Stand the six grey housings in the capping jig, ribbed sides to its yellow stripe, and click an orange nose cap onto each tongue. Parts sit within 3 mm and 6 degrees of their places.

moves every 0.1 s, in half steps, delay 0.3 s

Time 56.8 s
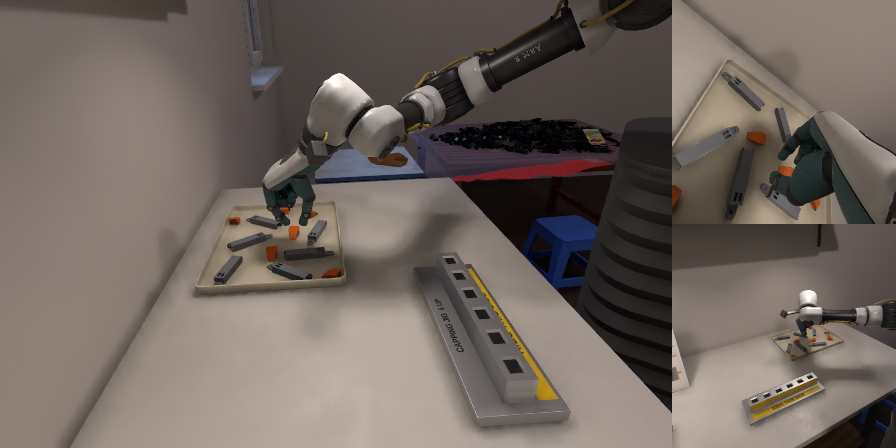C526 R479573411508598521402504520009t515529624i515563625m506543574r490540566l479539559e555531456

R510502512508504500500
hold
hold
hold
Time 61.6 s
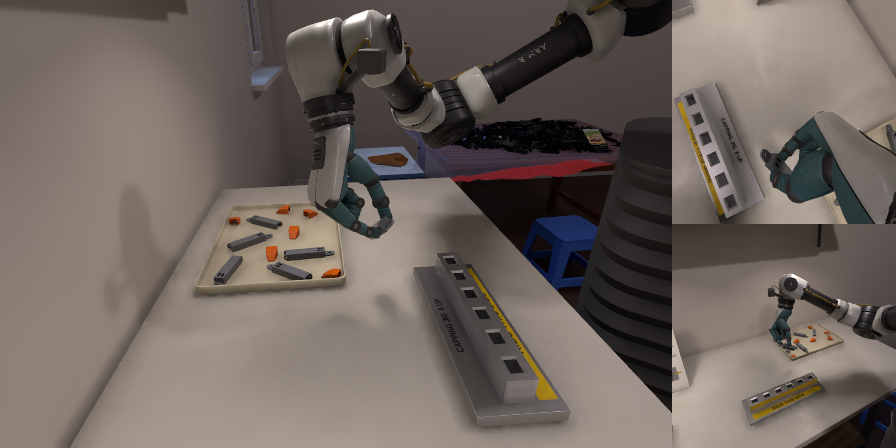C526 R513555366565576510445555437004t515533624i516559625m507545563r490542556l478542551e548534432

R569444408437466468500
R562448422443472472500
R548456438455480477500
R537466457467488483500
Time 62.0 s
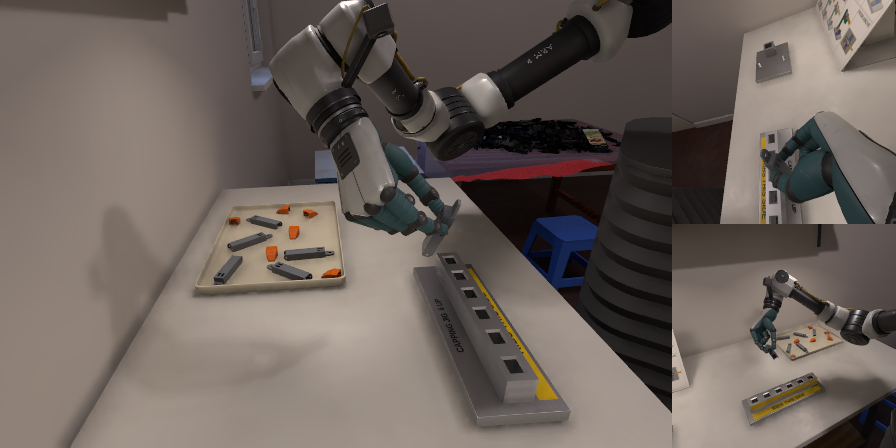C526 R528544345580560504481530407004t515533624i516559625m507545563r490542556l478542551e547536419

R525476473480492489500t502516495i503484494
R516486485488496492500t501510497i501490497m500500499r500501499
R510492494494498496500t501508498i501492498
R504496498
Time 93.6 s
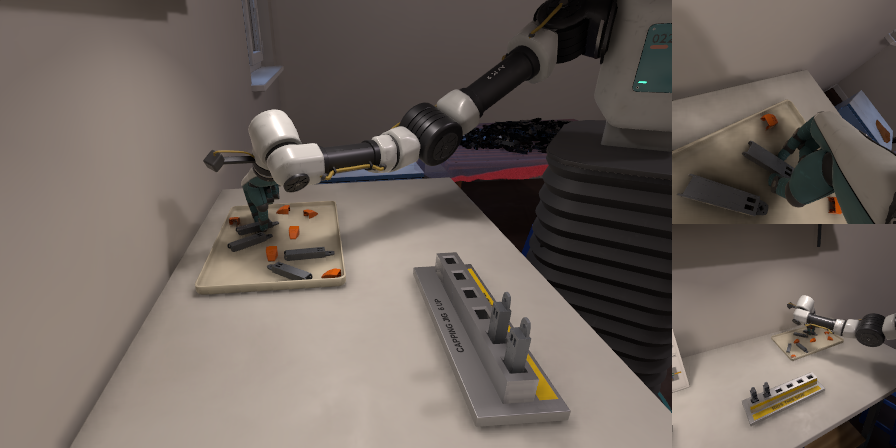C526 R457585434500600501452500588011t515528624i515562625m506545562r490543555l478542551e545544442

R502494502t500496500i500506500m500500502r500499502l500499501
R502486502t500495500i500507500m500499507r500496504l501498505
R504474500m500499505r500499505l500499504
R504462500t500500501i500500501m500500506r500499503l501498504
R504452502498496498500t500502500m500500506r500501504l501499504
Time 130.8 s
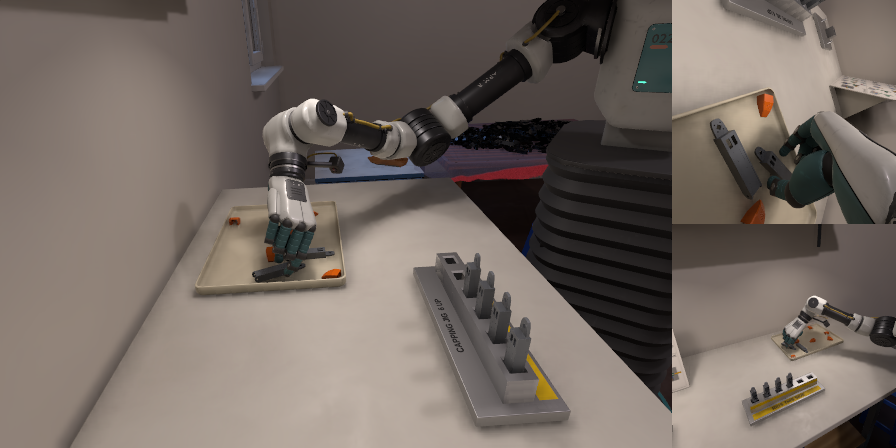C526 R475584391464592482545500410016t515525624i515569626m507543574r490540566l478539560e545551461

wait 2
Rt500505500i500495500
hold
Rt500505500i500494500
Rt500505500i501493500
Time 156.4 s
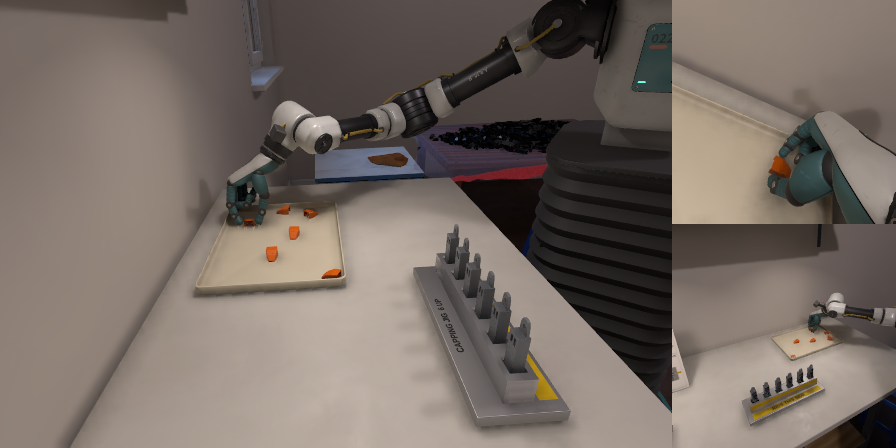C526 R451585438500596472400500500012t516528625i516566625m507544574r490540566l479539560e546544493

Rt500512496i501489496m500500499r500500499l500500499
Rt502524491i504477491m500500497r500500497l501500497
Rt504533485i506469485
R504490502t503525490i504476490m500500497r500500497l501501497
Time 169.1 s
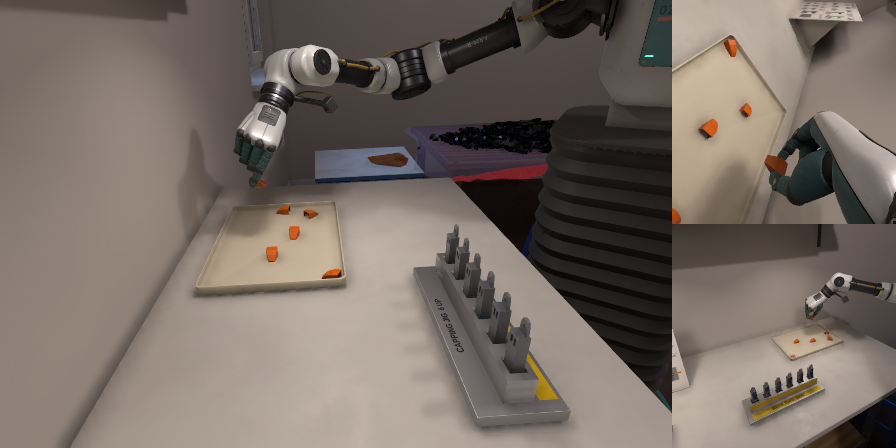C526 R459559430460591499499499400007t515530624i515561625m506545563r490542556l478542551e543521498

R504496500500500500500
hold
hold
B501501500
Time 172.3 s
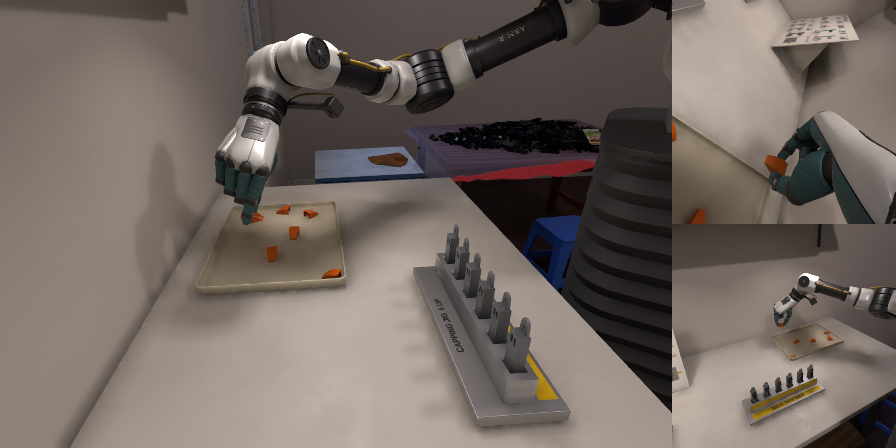C526 R467558383476597493498493400007t515530624i515561625m506545563r490542556l478542551e544522452

R599492405488494438500
R601494405492492436500t502515495i502487496r500501499
R605494407496488436500
R609496408500486438500
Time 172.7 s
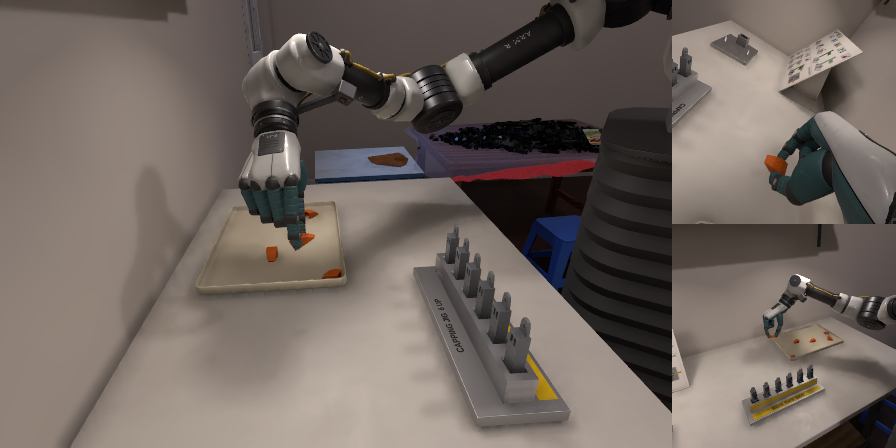C526 R485558365512598483493484402007t515530624i515561625m506545563r490542556l478542551e544529439

R615500414506484440500
R618504420512482442500
R606504435514482448500
R594506447515484456500t501514496
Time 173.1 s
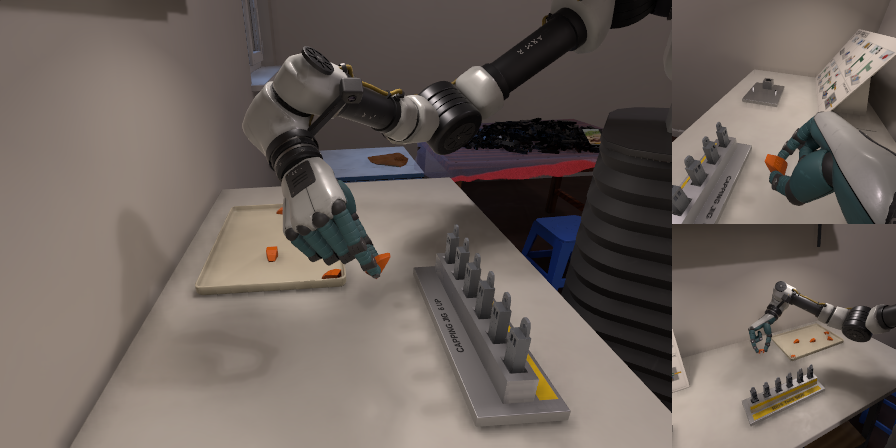C526 R507557345555582481492483402007t516531624i515562625m506545563r490543556l478542550e547534421

R573506464513486470500t501515495i503484494
R551504478509490480500t501514496i502485495
R532500487506494488500
R520500493504498492500
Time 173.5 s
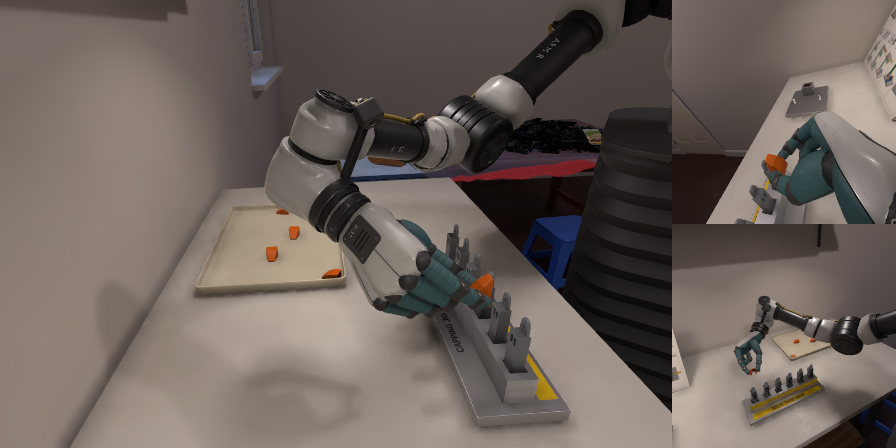C526 R534557329586551498501495400007t516531624i515562626m506545563r490543555l478542550e553536404

hold
hold
hold
hold
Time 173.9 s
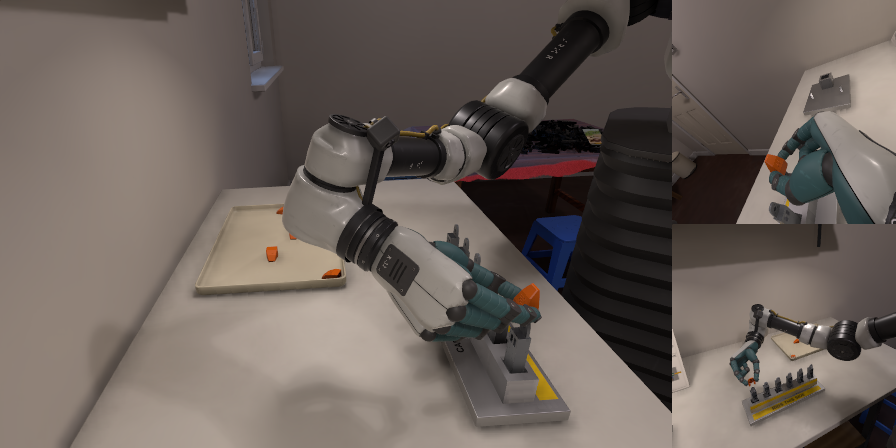C526 R541558326591541505506499400007t516531624i515561625m506545563r490543555l478542550e556537399

hold
hold
R502496502
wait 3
R504500500498500500500
R504506500496500500500
R504510502494500500500
R504514502
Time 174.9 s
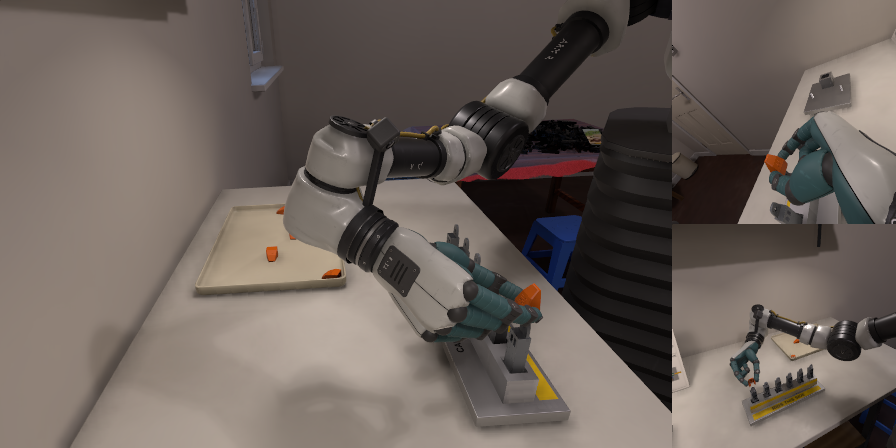C526 R541558326591541505506500400007t516531624i515561625m506545563r490543555l478542550e556537400

R502516502498502500500
R502518500
R502518500
R504516500
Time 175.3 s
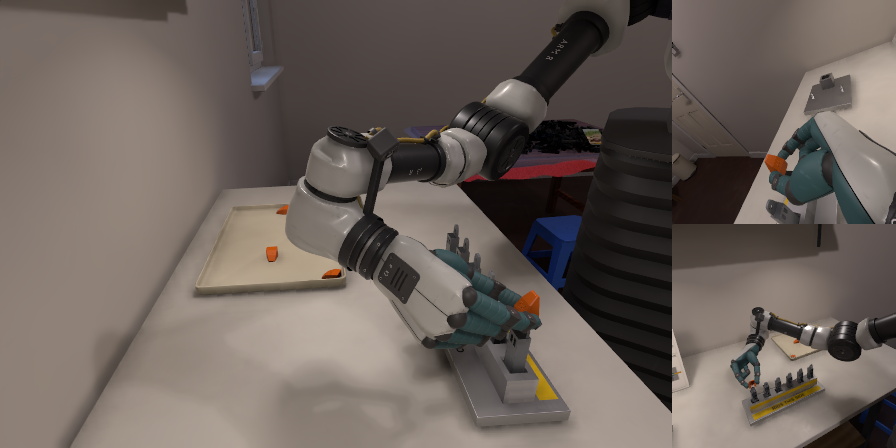C526 R541561326591541504506497400007t516531624i515561625m506545563r490543555l478542550e556537400

R504512502
R502510502t500516495i503484494
R502508502t499519494i504481493
Rt498522492i504478491
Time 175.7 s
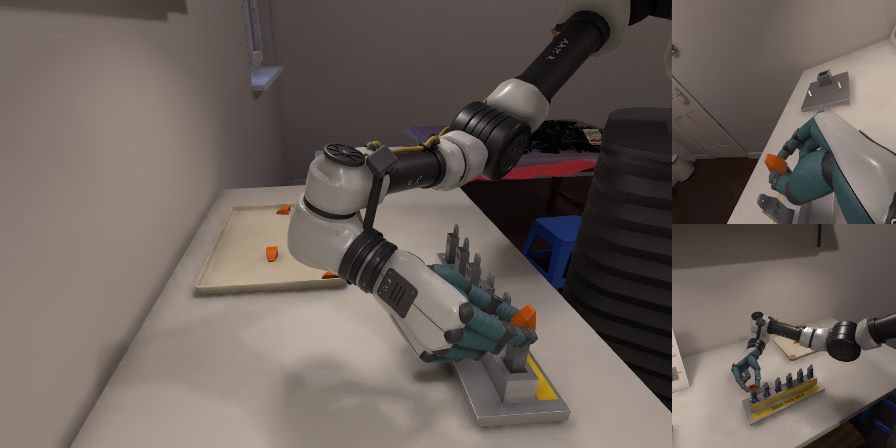C526 R541564326591540503505496400007t517531624i515561625m506545563r490543555l478542550e557537398

R504500502t498525490i504475489
R504494502500500500500t498528488i504472487
R504488504t499531487i506469485
R504480504
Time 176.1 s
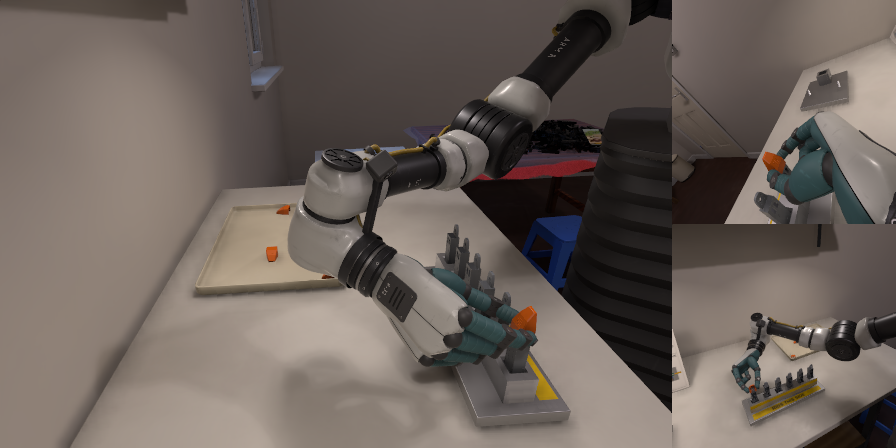C526 R541565326591541503505496400006t519531624i517561625m506545563r490543555l478542550e557536398

R502476502t500527488i505472487
R502480500t501529487i506471486
R504488500t501530487i505469485
hold
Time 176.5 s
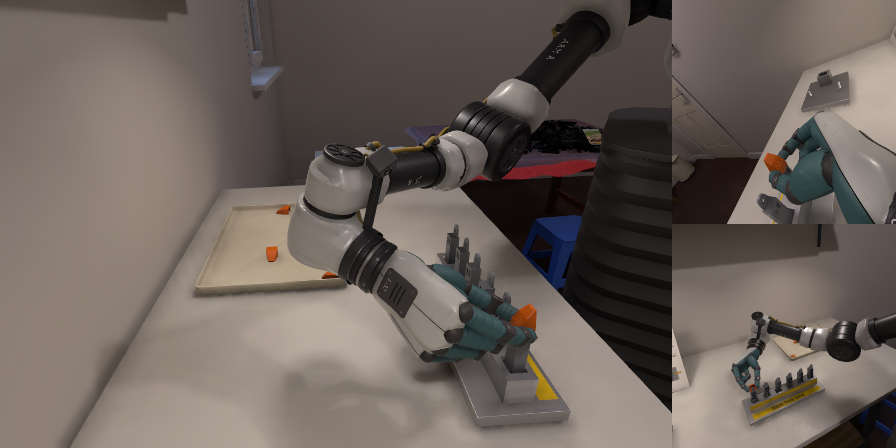C526 R541564326591540503505496400006t516532624i516561625m506545563r490543555l478542550e557537399

Rt500523491i505475489
Rt499518494i503481493m500501499r500501500
Rt498516495i503482494
R502500500t498513496i503485495
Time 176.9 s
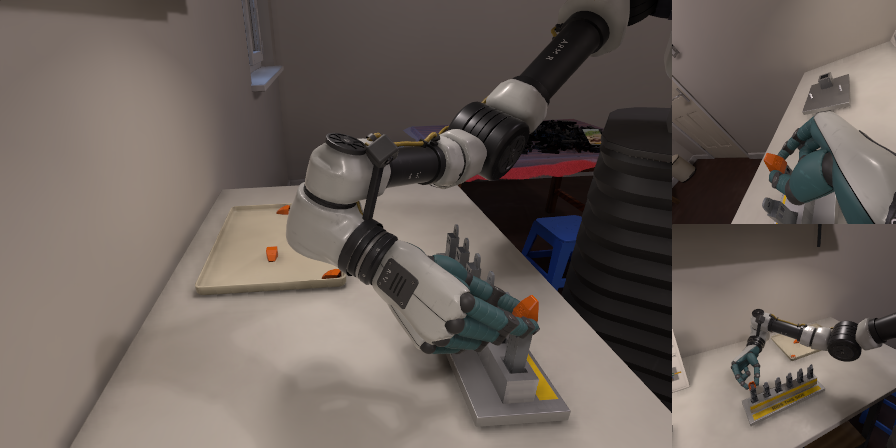C526 R541562326591541503505496400006t516532624i516561625m506545563r490543555l478542550e556537400

R504508500t499515495i503483494
R504512500t499519493i503480492
R504512502t500522492i504477490m500499501
R502506502t500525491i505474489
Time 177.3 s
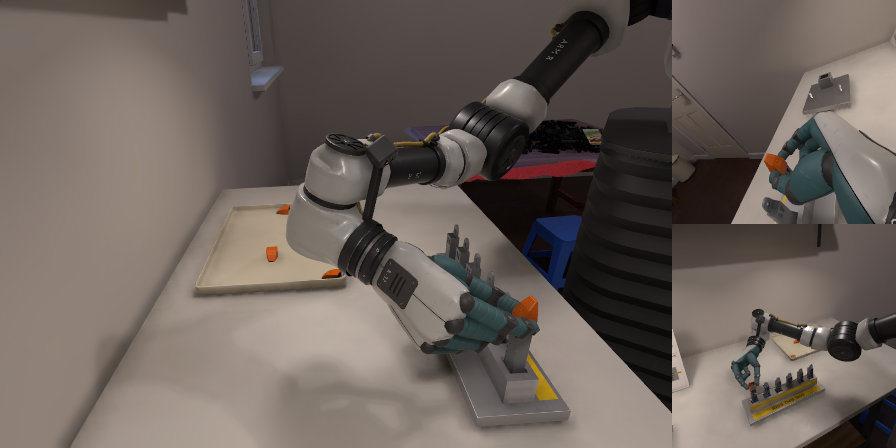C526 R541562326591540503505496400007t516531624i515561626m506546562r490543556l478542550e556537399

Rt500521492i503477490
R504498500t499525491i501475489
Rt500523491i504476490
Rt499515495i503484494m500501499
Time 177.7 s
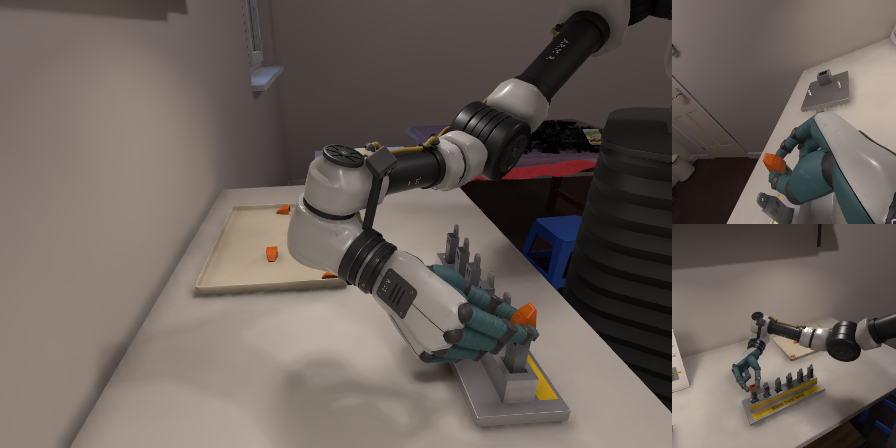C526 R541565326591540503505496400006t517531624i519561626m506545563r490543556l478542550e557537399

Rt498517494i499483493
Rt498520493i499479492
Rt500523491i503476490
Rt500512497i502487496
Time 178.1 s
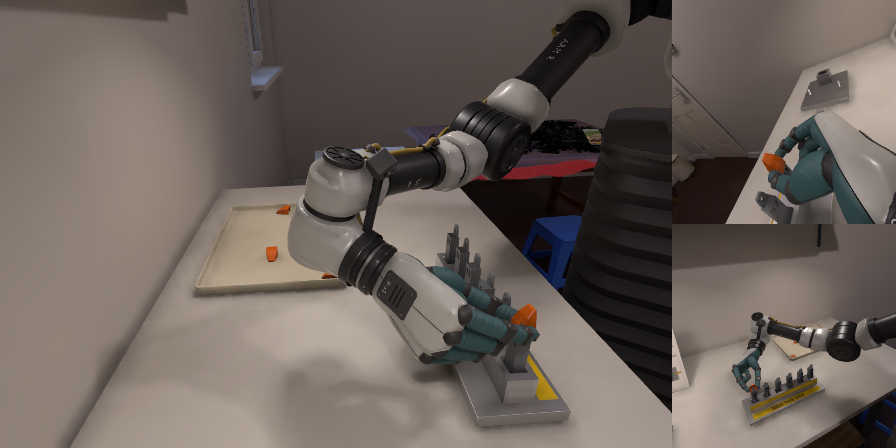C526 R541565326591540503505496400006t517531624i520561626m506545563r490543556l478542550e557537399

Rt501500500i501500500
Rt500497500i501502500
Rt500496500i501504500
hold
Rt500499500m500500501
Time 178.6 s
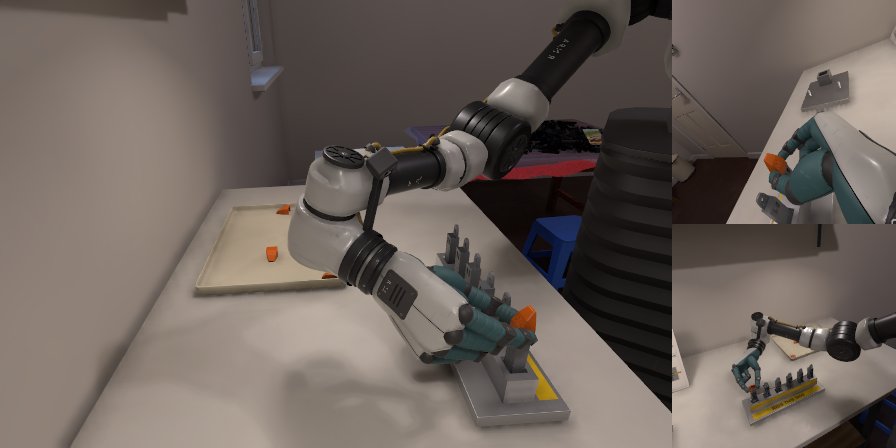C526 R541565326591540503505496400008t516531624i515562626m506546562r490543556l478542550e557537398

Rt499500500i499502500m500499505r500499502l500499501
Ri499501500m500499506r500498506l501498505
Rm500498508r500498504l501497505
Rm500498505r500498506l501499506
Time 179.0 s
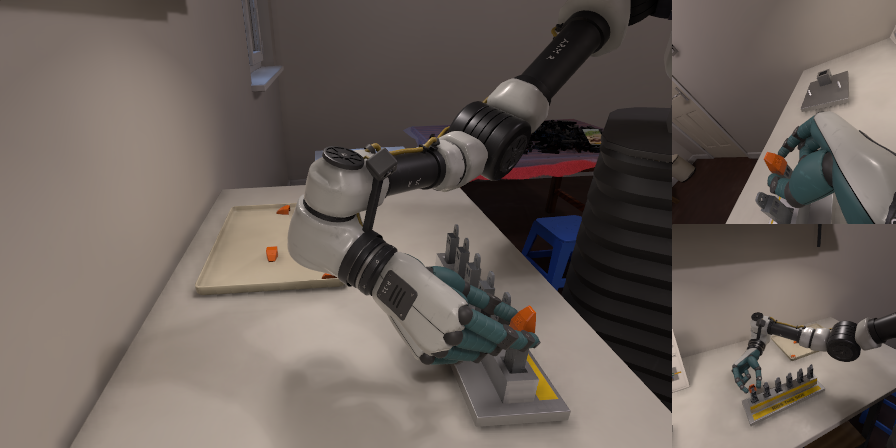C526 R541565326591540503505496400013t516527624i516566626m506546562r490543556l478542550e557537399

Rt500499501m500500502r500499505
Rt500498501i500502500m500500502l500500503
R502492500m500500502r500500502l500500502
R500486500m500500502r500500501
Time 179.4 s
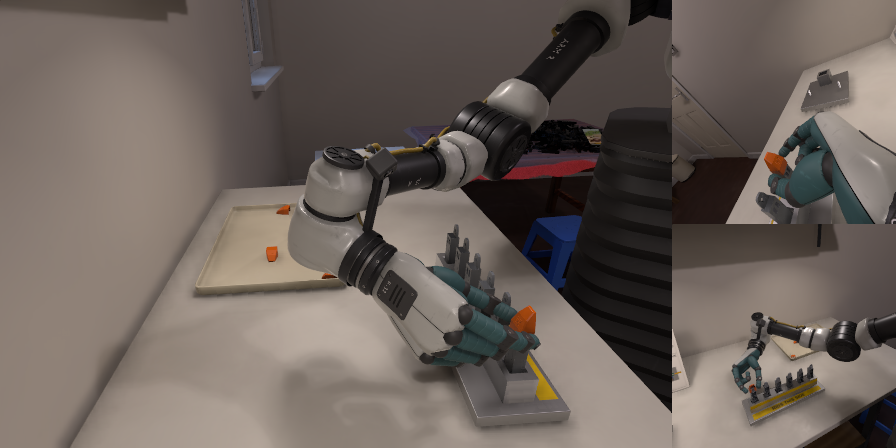C526 R541565326591540503505496400013t515527624i516567626m506543570r490541561l479539555e557537399

R498474500m500500502r500500501
R494466502
R488458506500502502500m500501502
R480458513502504506500
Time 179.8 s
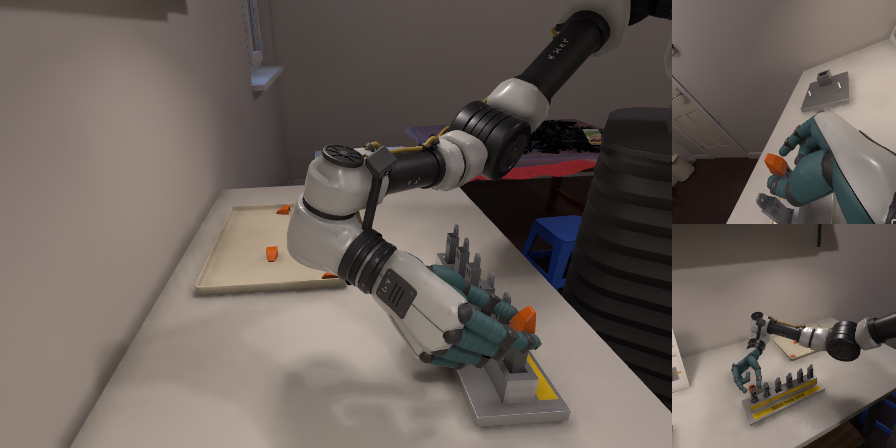C526 R541564326591540503505496400015t515525625i516569626m506543572r490540565l479539559e556537399

R467474529506510514500
R455494547509514522500
R444512566511520530500
R438520578513522538500
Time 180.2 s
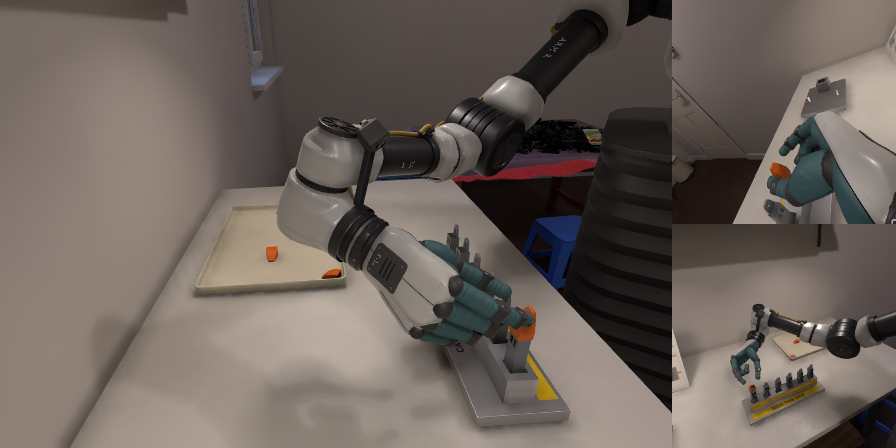C526 R538557327591542502504497400016t515525625i516569626m507544574r490540566l479539559e555536401

R435526594517524545500
R435528604522524551500
R440530612524520555500
R446530614526516555500
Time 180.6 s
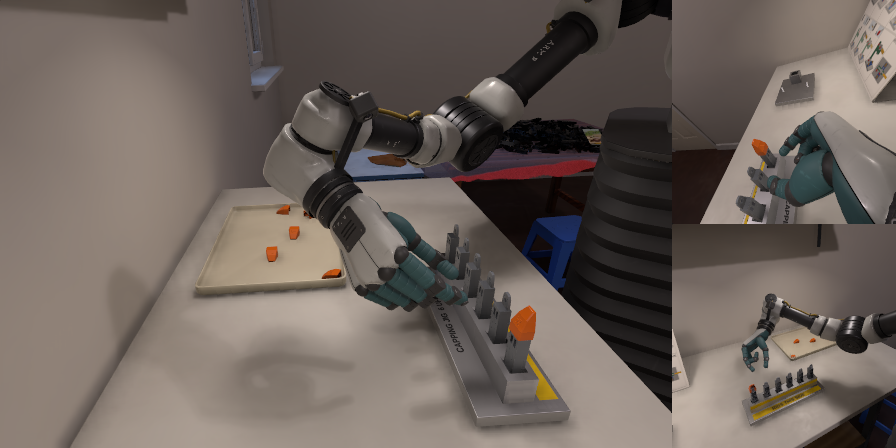C526 R526560339580560495491504401016t515525625i516569626m507544575r490540566l479539559e551538415

R450530614528510555500
R453528610530506553500
R461522597528502547500
R469514581525498539500
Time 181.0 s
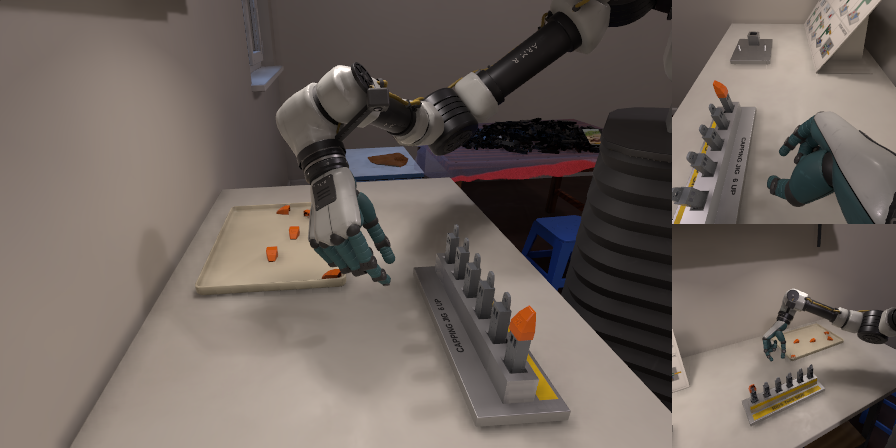C526 R511567361551586496473512405016t515525625i516569626m507544575r490540566l479539559e550537440

R478508561521496529500
R485504542515496522500
R491500526508496514500
R496498514504498508500
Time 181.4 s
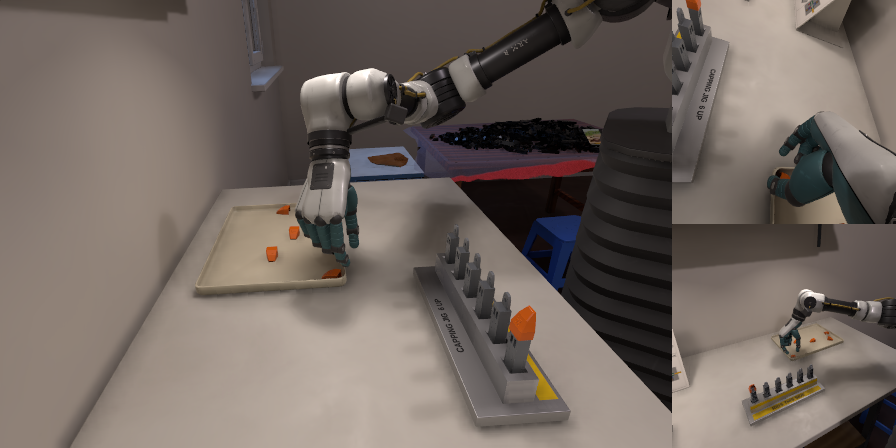C526 R502573380523597511465519408016t515525625i516569626m507544575r490540566l479539559e551529459

hold
R502498500502500500500
hold
hold
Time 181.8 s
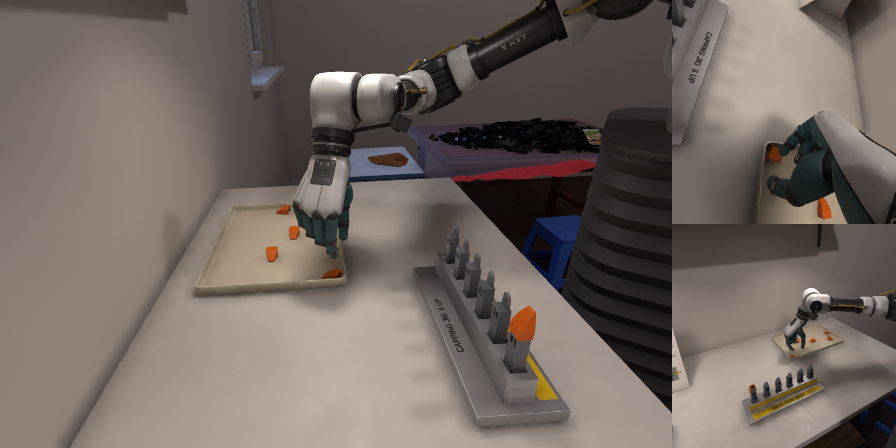C526 R498574389508598521465522409016t515525625i516569626m507544575r490540566l479539559e550524465

R502496500
R502500500
R504504498
R508512496500498500500
R510518494500496500500
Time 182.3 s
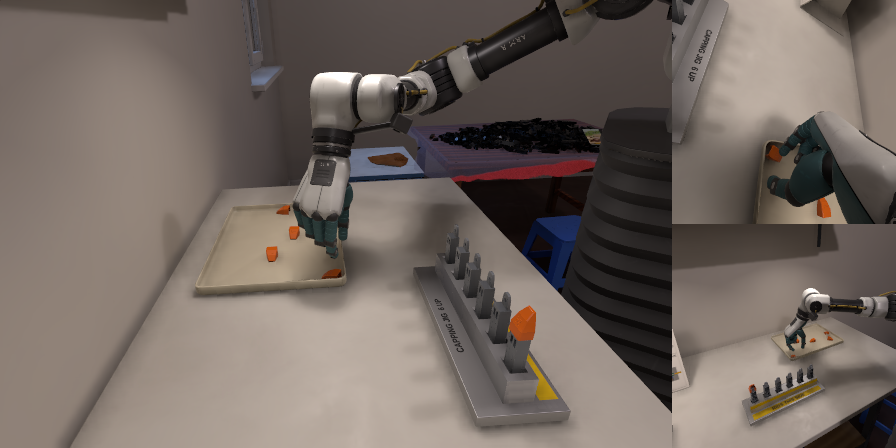C526 R498574389508597521465523409016t515525625i516569626m507544575r490540566l479539559e550525464

R510522494
R506518496
R504512498
R502506500
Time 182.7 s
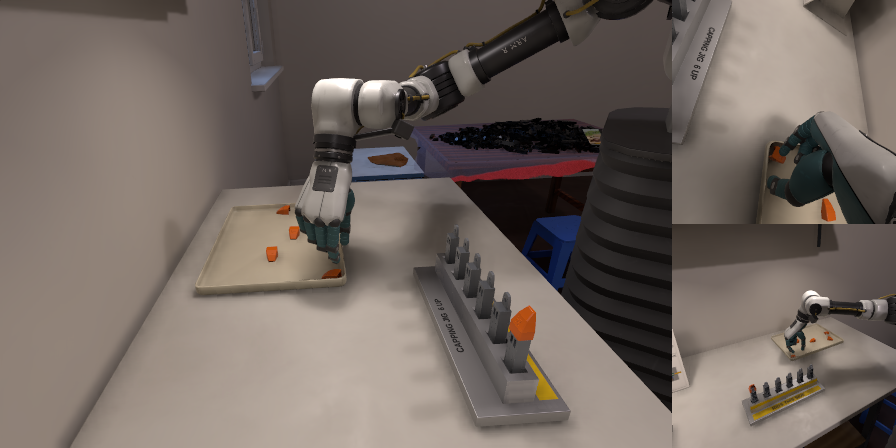C526 R499577389508597522466523409016t515525625i516569626m507544575r490540566l479539559e552528463

R500502502
R498500506i499500500
R492500510i499501500
R487500516
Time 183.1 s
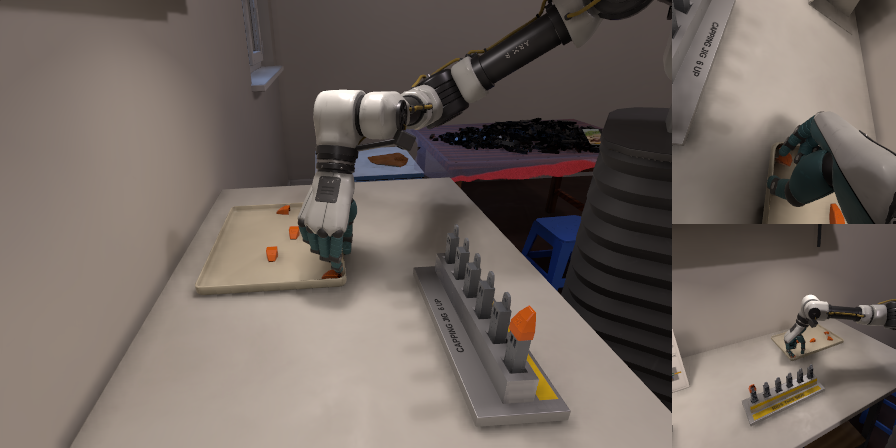C526 R499580388508597521467523408016t515525625i516569626m507544575r490540566l479539559e553531462

R485498521
R483498523
R485498521500500500500i499502500
R490498514
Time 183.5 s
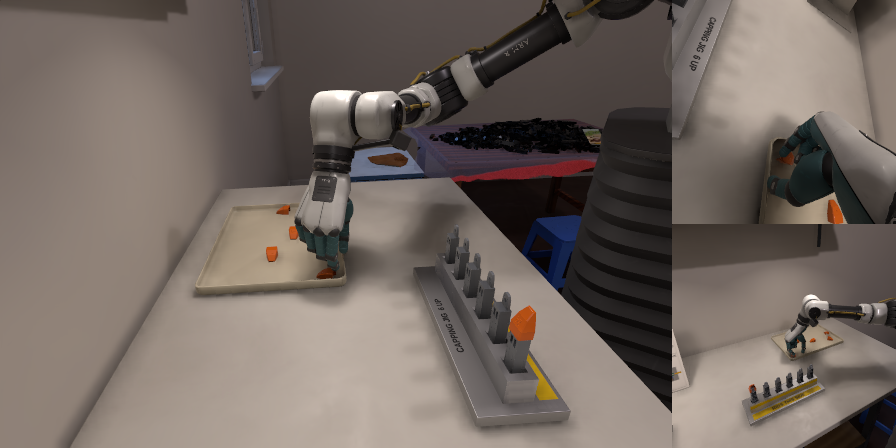C526 R497581390508597521467523408015t515525625i515568625m507544575r490540566l479539559e553530463

R496496508
R498490504
R500484500
R502478498
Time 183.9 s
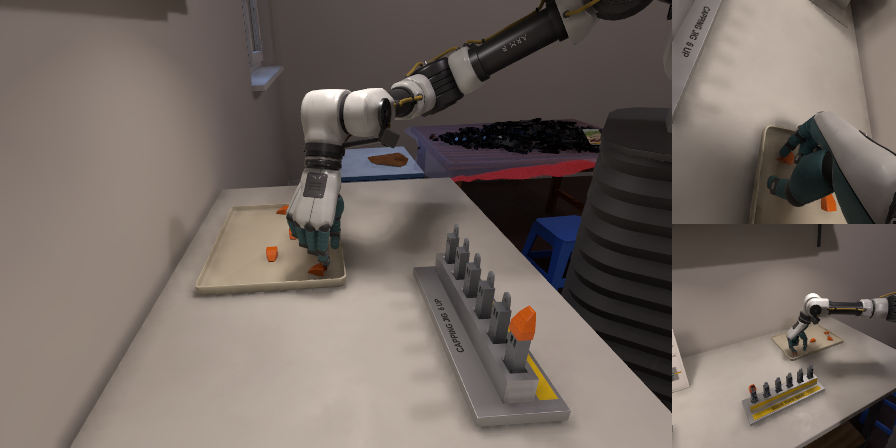C526 R494581394508597521467523408016t515525625i515568625m507544575r490540566l479539559e551525465

R504482498i501500500
hold
R502494500
hold
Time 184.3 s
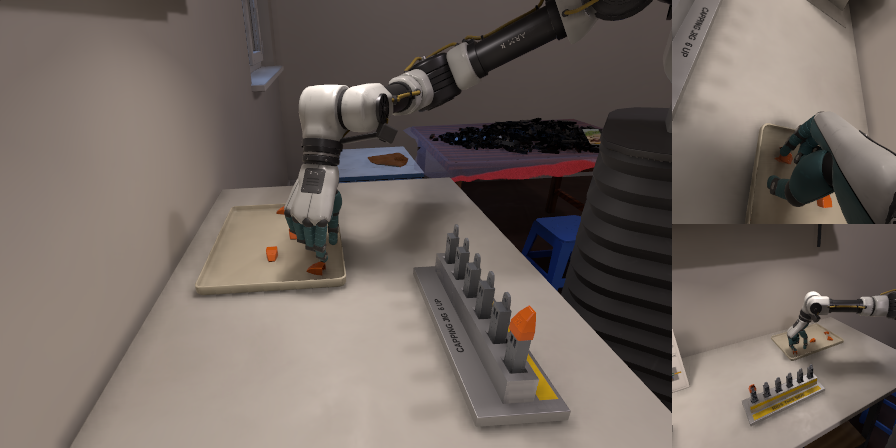C526 R494579394508597521467523408016t515525625i514569625m507544575r490540566l479539559e550523466

R502496500
hold
hold
R502492500
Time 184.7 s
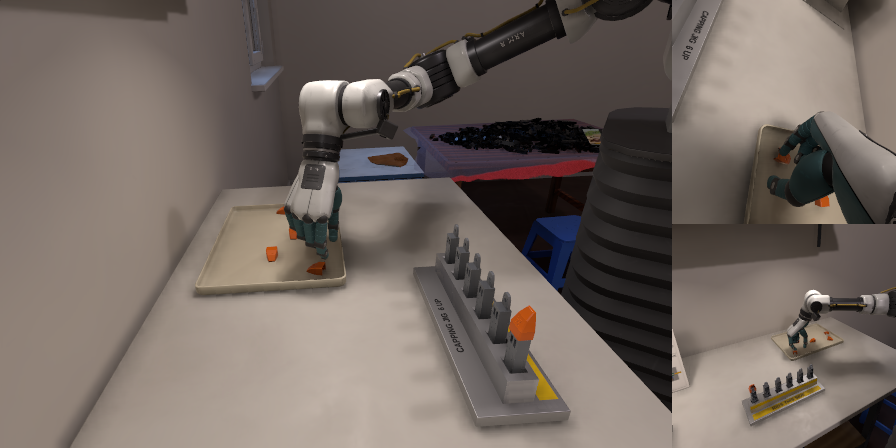C526 R494577394508597521467523408016t515525625i516569625m507544575r490540566l479539559e550522467

R502486500498500498500
R496484498490498490500
R490486494481498483500
R480494491469498477500
R474502487461498477500
R478504489465500483500
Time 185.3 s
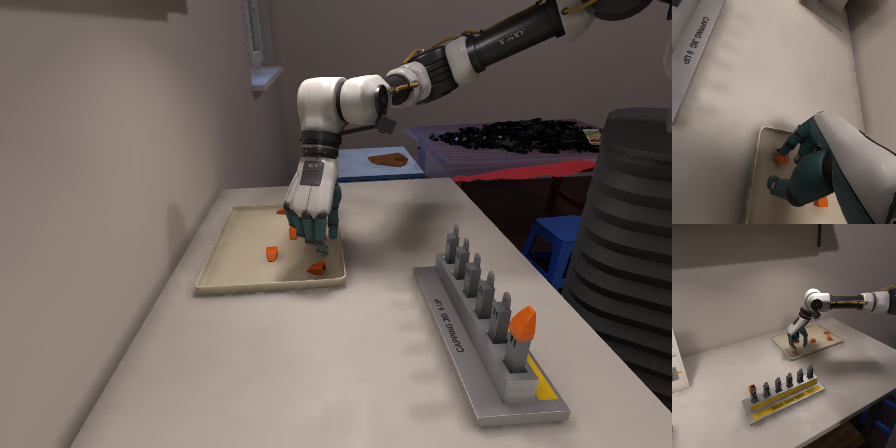C526 R494576394510598519468521408016t515525625i516569625m507544575r490540566l479539559e549520467

R490502490478500491500
R498500496
R502496498496500500500
hold
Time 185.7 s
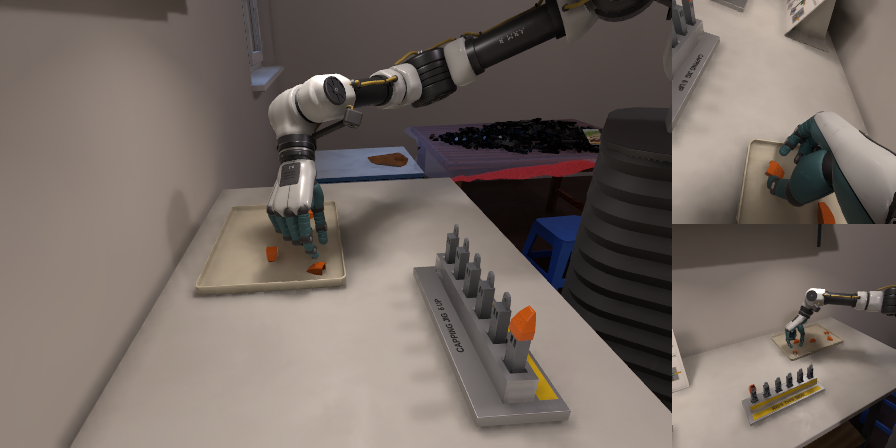C526 R489576391525597496471504404016t515525625i516569625m507544575r490540566l479539559e547521463

hold
hold
R502504502
R504512502502500500500
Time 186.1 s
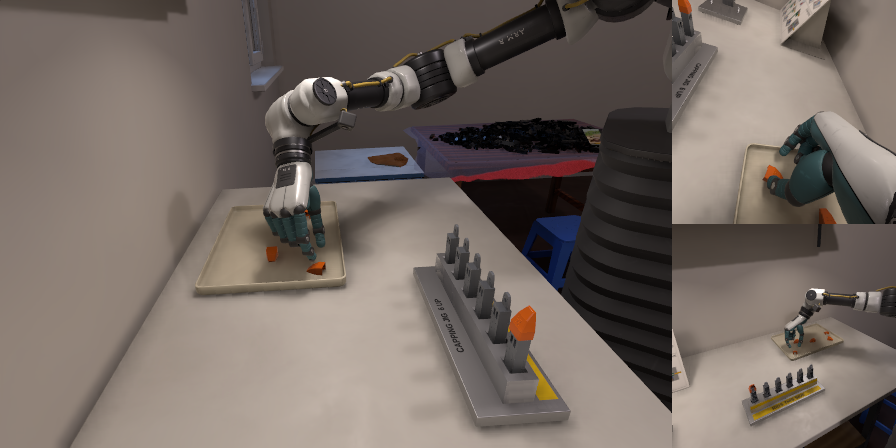C526 R489576390527596492471500404016t515525625i516569625m507544575r490540566l479539559e547521462

R504522500
R504528500
R502528502
R502524500
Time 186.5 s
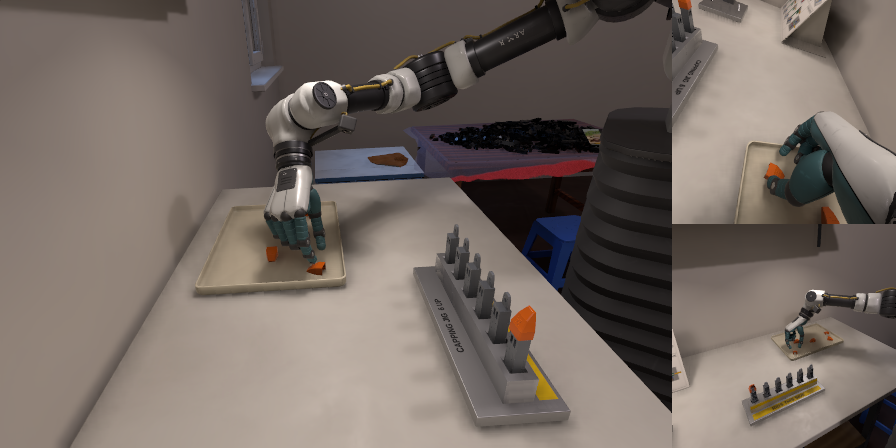C526 R489578390527596492471500404016t515525625i516569625m507544575r490540566l479539559e547522462

R502514500
R504506500
hold
hold
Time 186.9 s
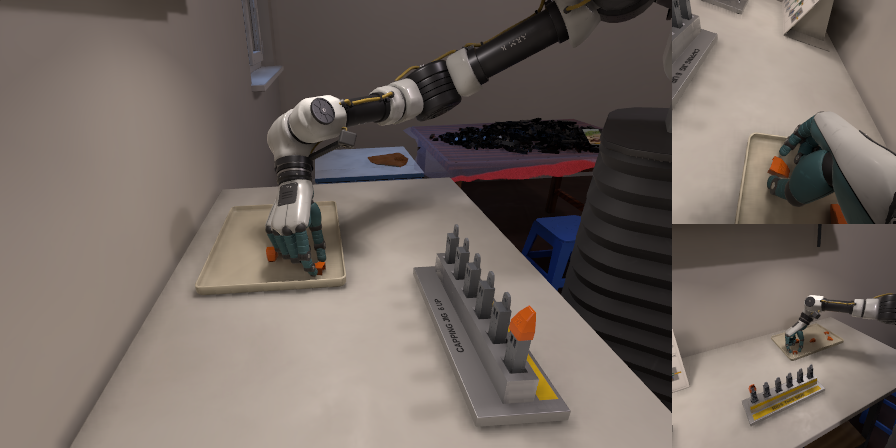C526 R488584391527596492471500404016t515525625i516569625m507544575r490540566l479539559e549527459

Rt500506499i500496500
R502498500
Rt499506500i499496500
Ri499496500
Rt499503500i500496500
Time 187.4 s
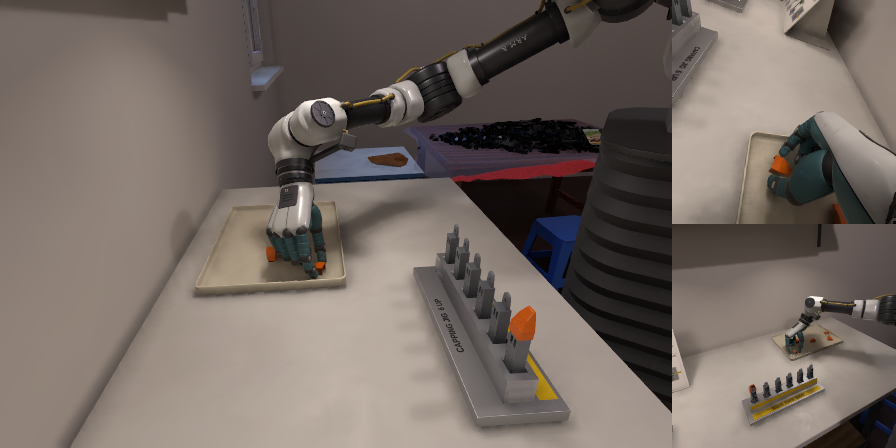C526 R489585391527596492471500404012t516528624i516567625m507544575r490540566l479539559e549527458

Rt500505499i501495499m500500499
Rt501518494i503483494m500500497r500500498l500500498
Rt503529487i505473488r500500497
R504496500t503530487i505473488m500500497r500500497l501500497
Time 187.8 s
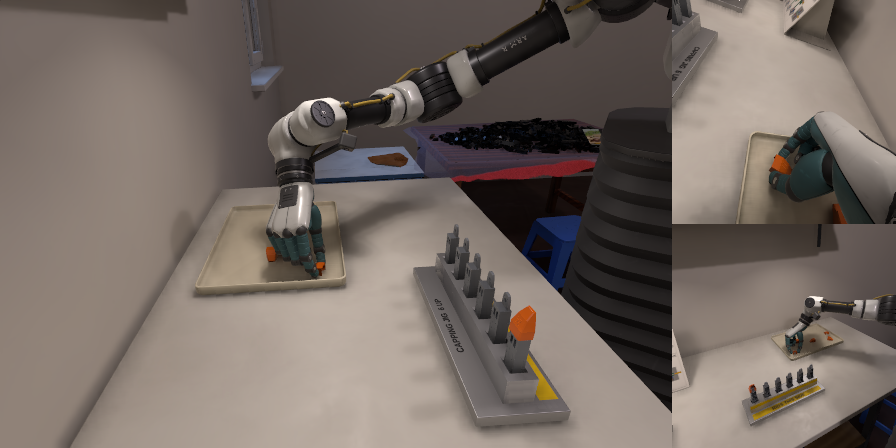C526 R489585391527596492471500404008t515531625i515565626m507544575r490540566l479539559e549527458

R504490500t502520492i504481492m500500497r500500497
R502480500t501513496i502487496m500500497r500500497l501501498
R502470500m500500497r500500497l501500498
R504458500502502498500m500500497r500500497l500500498
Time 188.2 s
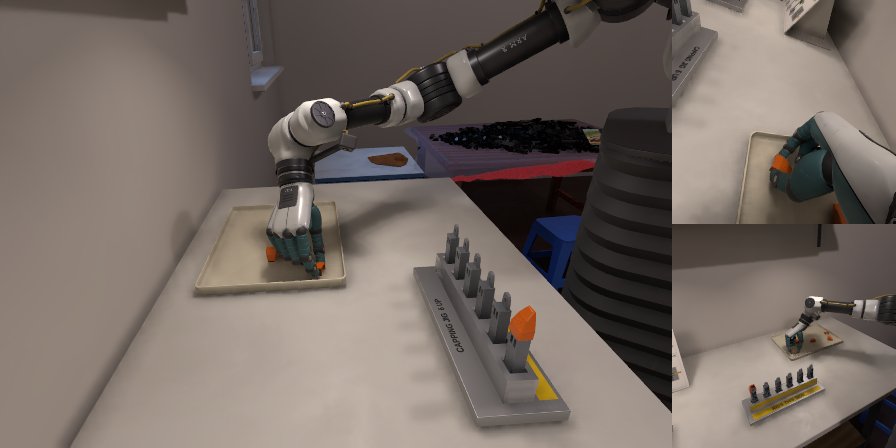C526 R489585391527596492471500404005t516533624i515563625m507544572r490540563l479539557e549527458

R508448500506508496500m500500497l500500498
R506454500516522491500m500500497r500501497l500500498
R502478502528540485500
R494500502533556483500m500500497l500501498
